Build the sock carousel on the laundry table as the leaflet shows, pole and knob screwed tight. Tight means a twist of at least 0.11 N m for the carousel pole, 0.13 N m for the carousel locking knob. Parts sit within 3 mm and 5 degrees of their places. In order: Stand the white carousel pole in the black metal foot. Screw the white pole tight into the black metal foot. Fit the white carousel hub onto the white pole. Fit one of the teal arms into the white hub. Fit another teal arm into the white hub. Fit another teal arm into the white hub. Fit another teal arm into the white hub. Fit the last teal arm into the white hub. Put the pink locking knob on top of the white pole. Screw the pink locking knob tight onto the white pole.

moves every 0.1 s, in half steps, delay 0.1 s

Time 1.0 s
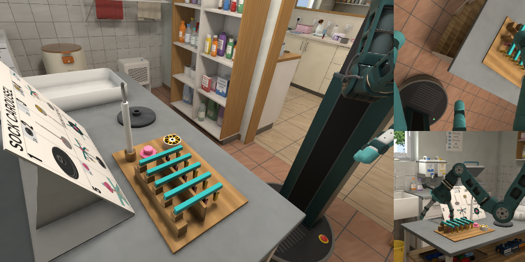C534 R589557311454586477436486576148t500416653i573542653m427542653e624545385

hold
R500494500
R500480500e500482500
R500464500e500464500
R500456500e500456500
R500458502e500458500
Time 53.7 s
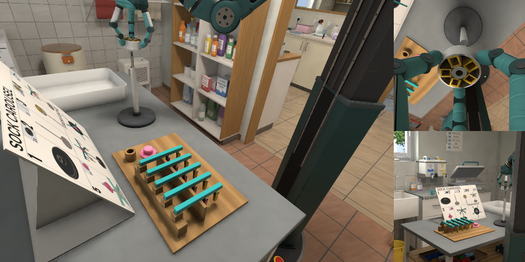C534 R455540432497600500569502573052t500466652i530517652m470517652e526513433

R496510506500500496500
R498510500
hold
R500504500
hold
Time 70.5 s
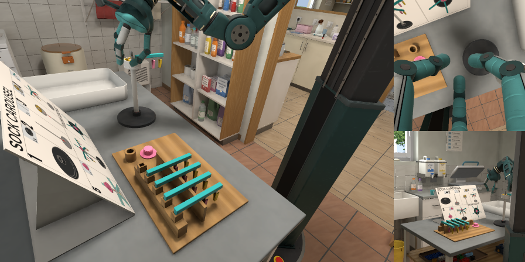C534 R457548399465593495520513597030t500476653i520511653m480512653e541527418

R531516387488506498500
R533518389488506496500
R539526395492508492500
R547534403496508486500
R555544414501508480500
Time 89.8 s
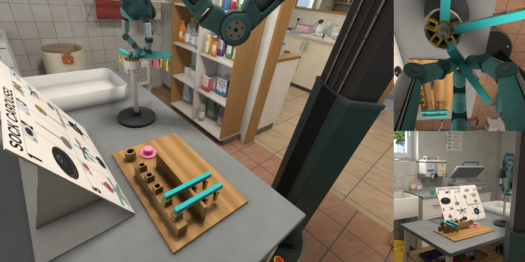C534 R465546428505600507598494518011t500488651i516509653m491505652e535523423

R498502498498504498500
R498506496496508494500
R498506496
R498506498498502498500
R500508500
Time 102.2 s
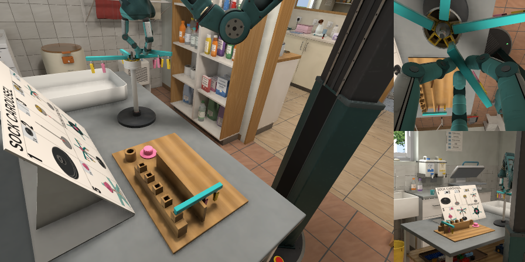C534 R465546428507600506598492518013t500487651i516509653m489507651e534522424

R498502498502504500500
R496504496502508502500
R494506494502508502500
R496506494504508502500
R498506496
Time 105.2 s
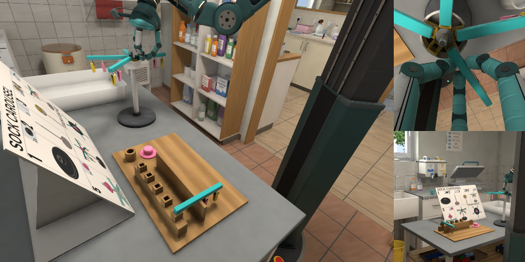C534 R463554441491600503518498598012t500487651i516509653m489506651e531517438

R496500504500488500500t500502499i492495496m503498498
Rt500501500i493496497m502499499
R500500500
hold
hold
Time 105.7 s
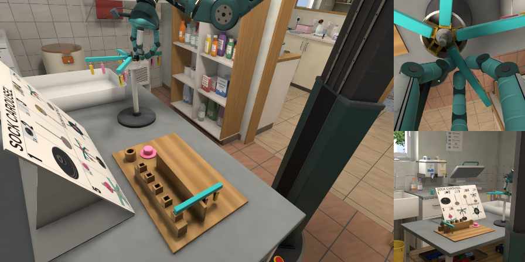C534 R462554441490599503510498600013t500487651i516509653m489506651e529516438

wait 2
Rt500499500i496498498m499500500
Rt500494501i500500499m495503501
Rt500491501i503502499m492505501
Ri504502500m492505502
Rt500492502
Rt500492502
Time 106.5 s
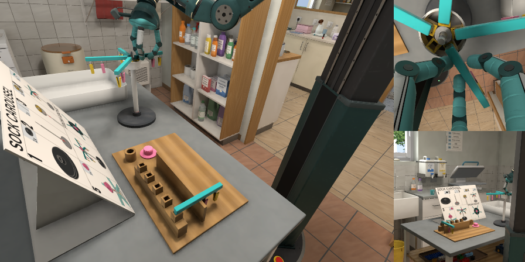C534 R462554442490599503510498599026t500481651i519511652m481511653e530516438

Rm499500500
Rt500493502
R496496496500500504500t500493503
R496488496502500506500t500493503
R498478494502500512500t500493503m501500500
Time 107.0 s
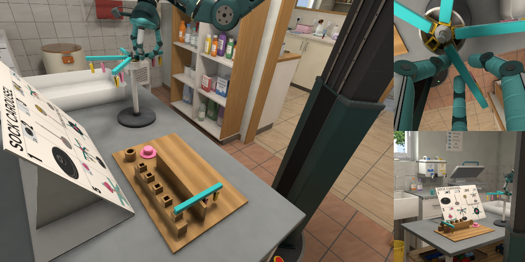C534 R463553442488599503510498599029t500477652i520511653m480512653e530517438

R500472488502500516500
R505474476501502518500t500502499
R509478460499502518500t500504498m499500500
R514494438496504516500
R517510416494504512500
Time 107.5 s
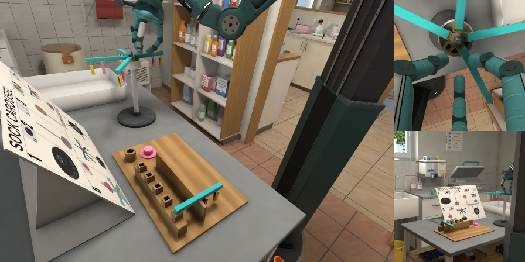C534 R464547432473596503512500599030t500476653i520511653m480512653e537524433

R519526401492506510500t500501500
R519534393490506508500
R523536389488506504500
R527536391488506502500
R533536393488506500500
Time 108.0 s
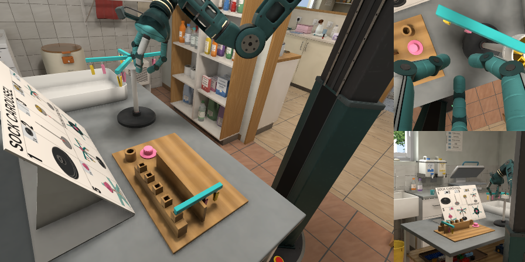C534 R469555406467595497517509598030t500477653i520511653m480512653e547532423

R535536393488506500500
R537534393488504498500
R541534393488504496500
R541536393488506496500
R541536395488506496500
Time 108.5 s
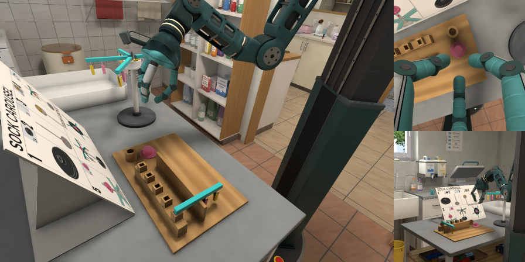C534 R480565373470595488523520595030t500477653i520511653m480512653e562537413

R543534397488504496500
R545534397492506494500
R545534395498506488500
R547534397502506484500
R551536400509508480500
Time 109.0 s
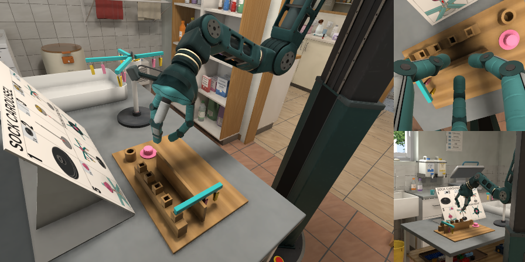C534 R493575344478597486531520593030t500477653i520511653m480512653e565537404

R555536402513508476500
R551536412513506476500
R544536425513506478500
R534532443508504484500
R523526461506504490500
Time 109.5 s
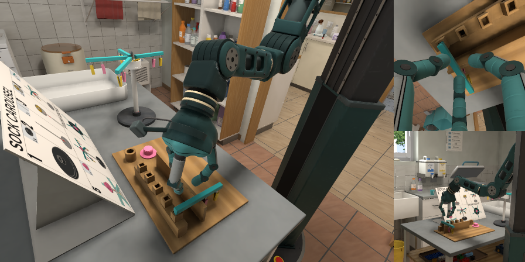C534 R506585322497600499539502592030t500477653i520511653m480512653e559530388

R513518480502502494500
R504512492
R502506500
R500500502500500500500
hold
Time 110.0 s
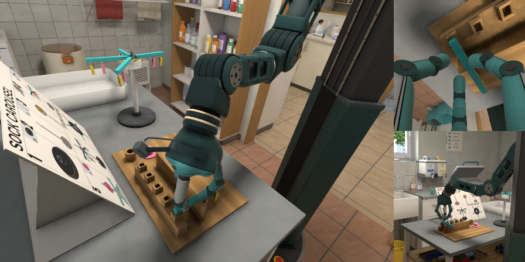C534 R508588320500600500540500592030t500477653i520511653m480512653e559529385

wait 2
R500500500
R500502500
R500506500
R500514500
R500522502
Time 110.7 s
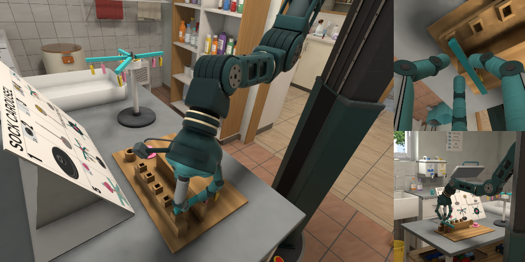C534 R508590320500600500540500592030t500477653i520511653m480512653e558529385

R502524502
R502524500
R500520500t500505500i495497500m505497500
R500514500
R500508500t500505500i495497500m505497500
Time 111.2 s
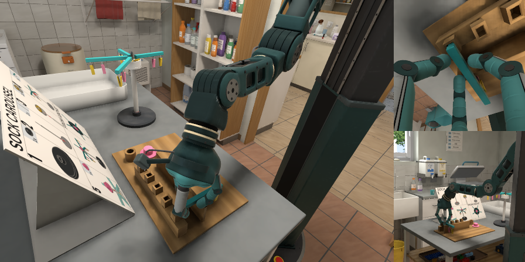C534 R508596320500600500540500592023t500480653i517510653m483510653e558529385

Rt500505500i495497500m505497500
Rt500505500i499499500m505497500
Rt500506499m501499499
Rt500506499m500500499
Rt500502499i493496497m505497498
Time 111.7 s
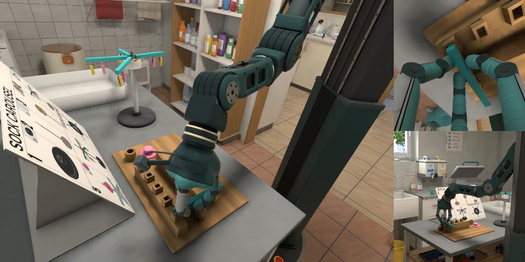C534 R508596320500600500540500592016t500486653i516509654m486508653e558529385

Rt500504497i488493494m509495496
Rt500505497i487493494m510494496
Rt500506497
Ri489494495
Rm507496496
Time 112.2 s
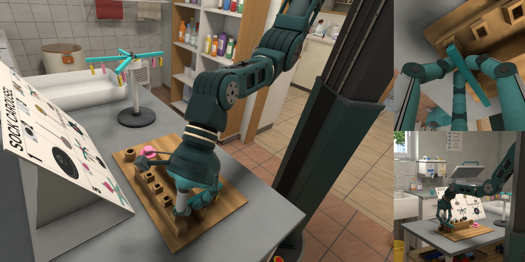C534 R508596320500600500540500592012t500487652i515509653m489506652e558529385

R500498500
R500492500
R500482502
R500472502t500504498m507497496
R498462512498502502500
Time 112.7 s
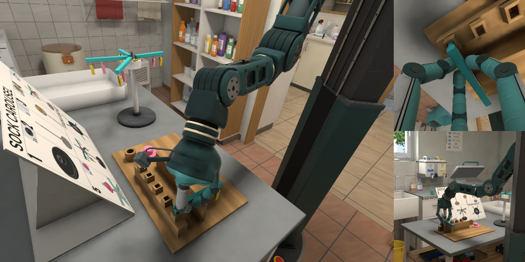C534 R508592320500600500540500592012t500488652i516509653m489506652e559529386

R495454526496504504500
R491452546492508508500
R488454566490512512500
R485460586488514516500
R481464599483516518500
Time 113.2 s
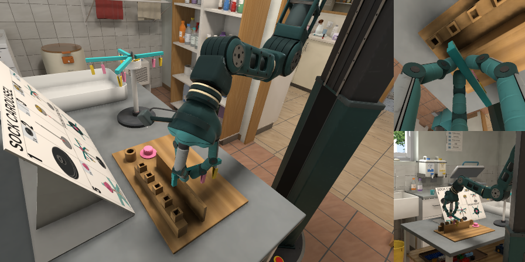C534 R505580334490599492547512588011t500488651i516509653m490506651e566537399

R479464607483520518500
R475464609488522516500
R471464607490522512500
R467464605494524510500
R465464603498528506500
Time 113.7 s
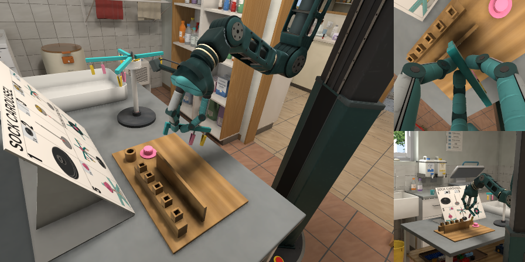C534 R497570363474595483561529574011t500488651i516509653m490506651e579541415

R461464601500530502500
R459462599502530500500
R457462599502530498500
R455462601504530494500
R453462599506530490500
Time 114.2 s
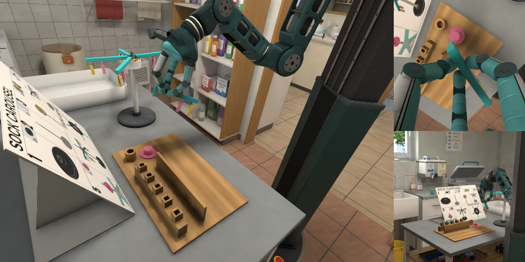C534 R486559392471595491579529554011t500488651i516509653m490506651e574541417

R447462594506530486500
R443464594509530480500
R441466590511530474500
R441468586509528472500
R448472574509524476500
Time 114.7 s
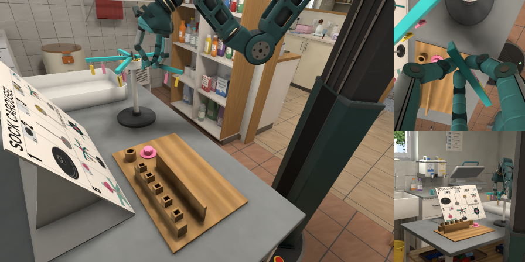C534 R472550417491599504595508531011t500488651i516509653m490506651e548532420

R458478559509520480500
R473486539506514486500
R485492524502508492500
R494496512
R498498504502500500500
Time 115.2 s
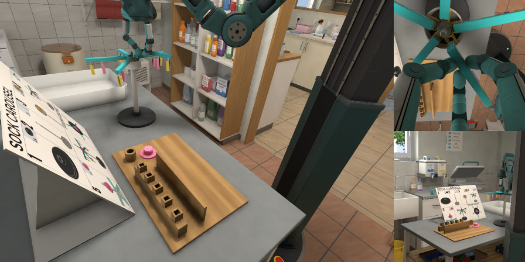C534 R465546428503600508598495519011t500488651i516509653m490506651e536524423

hold
hold
hold
hold
R498502496500504498500
R496504494502506498500
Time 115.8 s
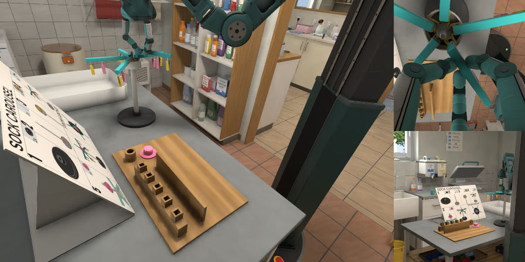C534 R465547428504600509598494518011t500488651i516509653m490506651e535524423

R496504494504506498500
R498504496504506496500
R498504498
R500506498
R500508500
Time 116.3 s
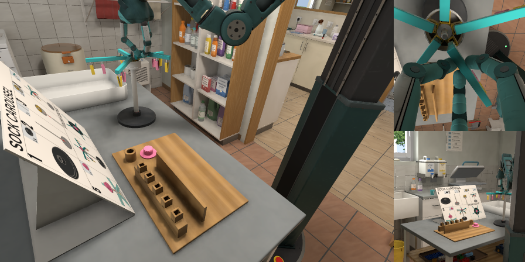C534 R464548427506599511599492515011t500488651i516509653m490506651e535523421

R500508500
R500510500
R500512500
R500514500
R500516500
